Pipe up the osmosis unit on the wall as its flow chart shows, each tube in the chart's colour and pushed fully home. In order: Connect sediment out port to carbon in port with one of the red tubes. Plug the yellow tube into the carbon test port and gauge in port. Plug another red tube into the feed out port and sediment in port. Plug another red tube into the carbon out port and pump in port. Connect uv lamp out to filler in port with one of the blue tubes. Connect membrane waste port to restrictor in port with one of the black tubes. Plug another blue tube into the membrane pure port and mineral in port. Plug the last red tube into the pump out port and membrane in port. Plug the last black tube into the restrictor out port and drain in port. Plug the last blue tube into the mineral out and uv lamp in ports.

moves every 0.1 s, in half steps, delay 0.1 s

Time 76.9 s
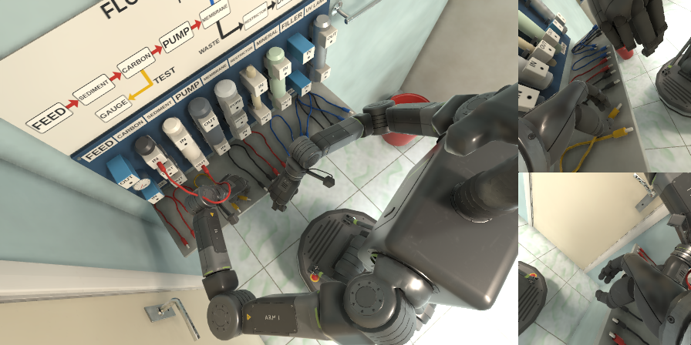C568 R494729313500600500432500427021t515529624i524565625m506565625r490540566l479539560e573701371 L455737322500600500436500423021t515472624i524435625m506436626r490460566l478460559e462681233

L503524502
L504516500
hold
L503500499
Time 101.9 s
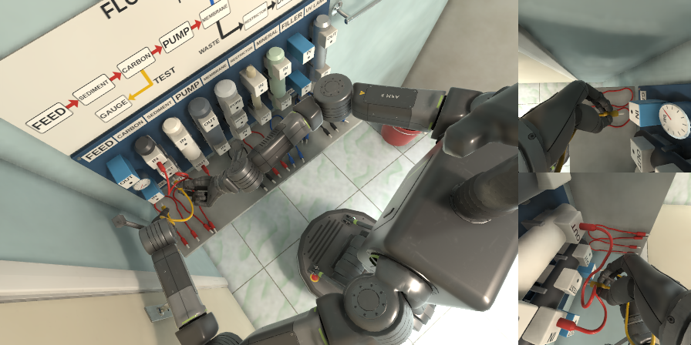C568 R419689316400493502493599489006t516535624i523556625m507556626r490543556l478542551e530657361 L399708301494561579549433556005t515465624i525447625m506444625r490457556l478458551e459663213

R489498517 L489496517502498501500
R489496517 L491496518
R492496516 L492498516
R495496511 L495498511
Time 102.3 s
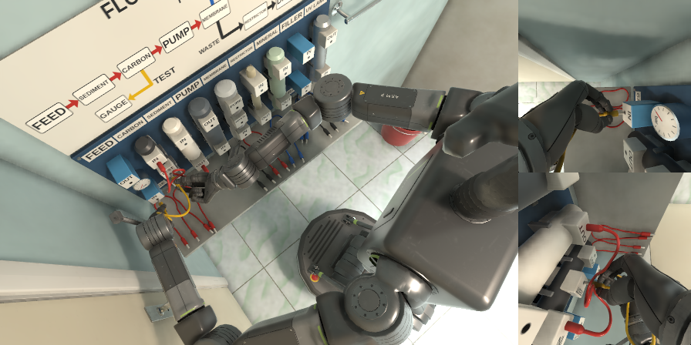C568 R417689319400493502493599489006t516535624i523556625m507556626r490543556l478542551e530656361 L396708304493561579549433556004t515465624i525447625m506443625r490457556l478458551e458664216

R497498508 L497498508
Rt501519494i499492497
Rt501521493i499491497m499489495
Rt501523492i498490497m499488494 L500498504
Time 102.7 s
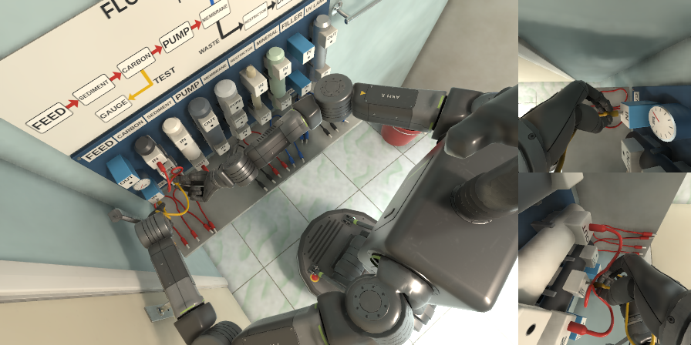C568 R416689320400493502493599489005t516536625i524556625m507556626r490543556l478542551e530656360 L396708305493561579549433556005t515465624i525447625m506443625r490457556l478458551e458664217

Rt502523491i498490496m499487493
Rt502523491
Ri498489496
hold
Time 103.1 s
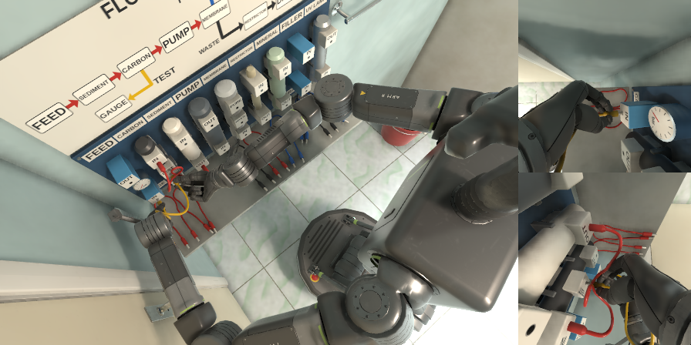C568 R416689320400493502493599489005t516536625i524556625m507556626r490543556l478542551e530656360 L396708305493561579549433556004t515465624i525447625m506443625r490457556l478458551e458664217

R499498506t502527489i497488495m498485492 L501498506t503474490i496512495m499512494
R496496510 L499498509t503474489i496513495
R493496515t502527488m499484492 L497498512t503473489
R491494518 L494498517m499513494
R489496521 L493498519
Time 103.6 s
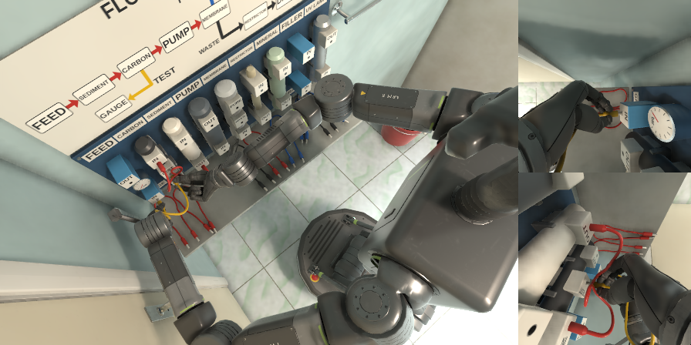C568 R416689320400493501493599489005t516536625i524555625m509556627r490543556l478542551e530656360 L395708305493561579549433556004t514465624i525448626m506443625r490457556l478458551e457664218

R487496525 L493498522
R489496526 L494500520
R489496526
hold
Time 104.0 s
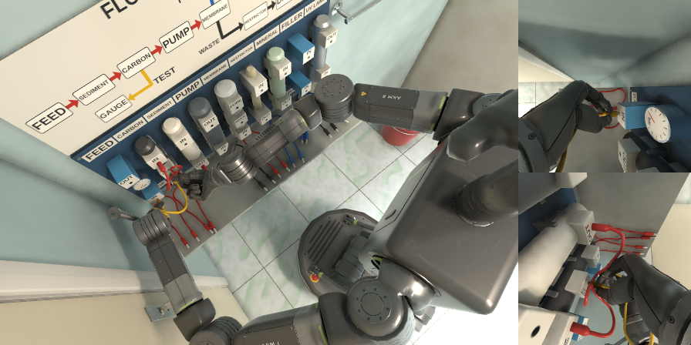C568 R415689321400493501493599488005t517535625i524555625m510556626r490543556l478542551e529656360 L395708306493561579549433556003t513464624i524449625m505443626r490457556l478458551e457664220

hold
R494496513t503534484i496485494m495482490 L499498509t506468485i495515493m500517491
R496498510t504541478i495482491m495478487 L501498506t507461479i494518491m500520489r499500501l500500501
R500498504t503531486i497488495m496484491r500499502l501499502 L502498501t506470486i497511494m502514492r500502502
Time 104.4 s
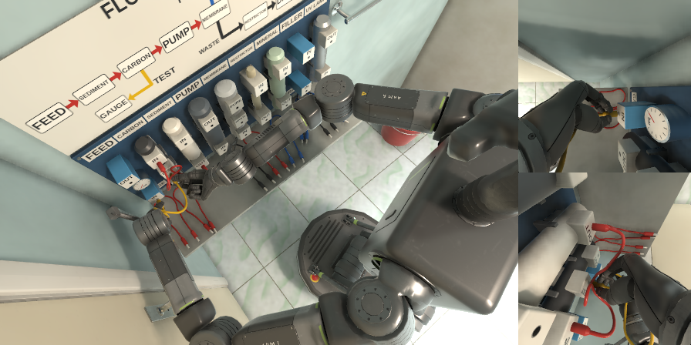C568 R415689321400493501493599489005t516536625i524555625m509556626r490543556l478542551e530656360 L395708306493561579549433556003t513464624i524449625m503443626r490457556l478458551e457664220

R503498499497504501500t500510496i497500499m499498497r500498507l501499503 L504500498501500498500t503491496i500497498m504502497r500501503l501502505
R504496490487512499500t500493500i498511501m502507498r500498508l500498504 L507500497508490495500t501506500i499486501m501494499r500502508l501503505
R503496483472522496500t501490501i500512501m505509499r500499506l500499503e493510477 L509502496516478489500t501509501i499486501m500493500l501502507
R505494477453536496500t501489501i500510501m502507499r500500504e491516469 L514504492529462480500t501509501i500488501m500494500
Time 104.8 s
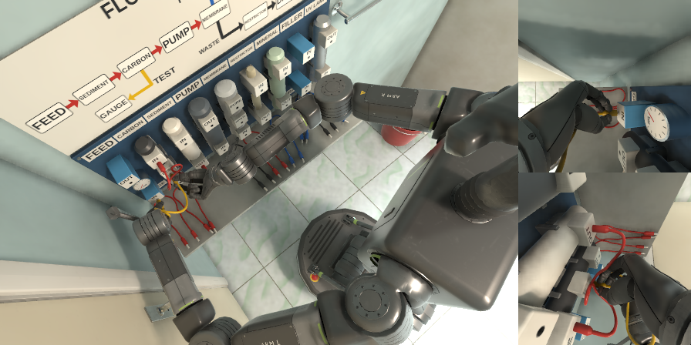C568 R416689321400494505493599486006t515537624i524557625m504560626r490540562l479541554e530657360 L395707306493560580547432556007t514464623i524444624m506440625r490459560l479460555e457664219

R507492478443548497500t500501501i499499501m501498501l501499504e487506464 L521502489538450474500i500496500m500497500r500500502l500500505
R508490479444546498500t500506500m500496500e485498464 L525504490543442468500t500501500r500500502
R506490483456536499500i500494500m500495500e485482472 L526502493542442467500t500495500i500503500m500502500l500500501
R505492492474522500500t500501500i500493500m500494500e490486482 L520502494533452469500t500494500i500505500m500504500
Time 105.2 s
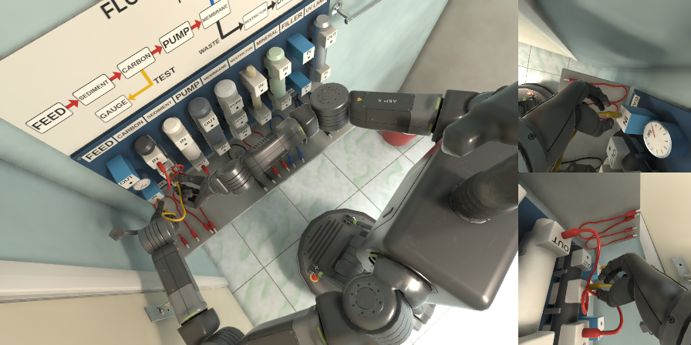C568 R416689318405502532488590458014t515533625i524562626m507562626r490540566l479539558e527658354 L397708305476544587520415549023t515472624i524434625m506434625r490459565l479461561e460667213

Ri500493500 L515500498524466477500t500495500m500504500l500500499
Ri500493499m500494500 L509498501513482487500t500496500i500505500m500504500
R501496503i500492499m500494500 Lt500496500i500505500m500504500
Ri500494499m500494500 Lt500496500i500505500m500504500
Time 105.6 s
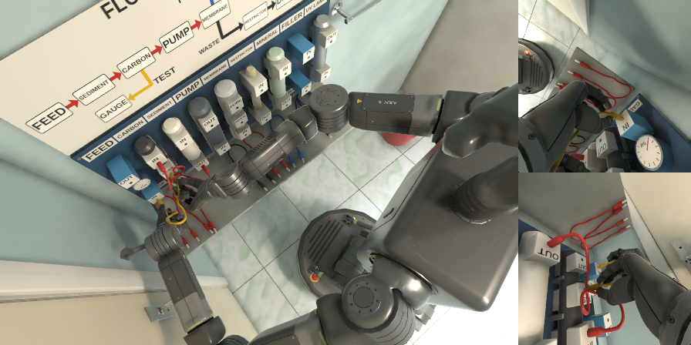C568 R416688317409506540483584449004t516535624i524554626m507555626r490540566l479539559e526656353 L399708304460534585494406534011t515466624i524440625m506439625r490459566l478461560e462669210

Ri499498499m500493499 Lt500496500i500505500m500504500
R500496507t499501500i499498500m500497499 Lt500496500i500505500m500504500
R498498511t500509497i498494498m499496497r500500499 L501498503t500495500i500505500m500504500
R498498515m499496497r500500498l500500499 L499498506t500498500i500506500m500505500
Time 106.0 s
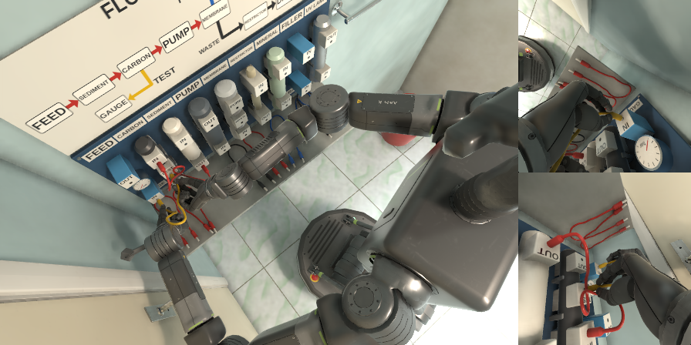C568 R416688317408506540483584449001t515535625i524551626m507552626r490540566l479539559e526656353 L399708304460534585494406534002t515462625i524446626m506444625r490459566l478461560e462669210

R498500518 L495498508t500500499i500506499m500505500
Rt501507498 L492498509m500506500
Rr500500499 L491498511i499503499m500507499
L492498509i499501500m500503499
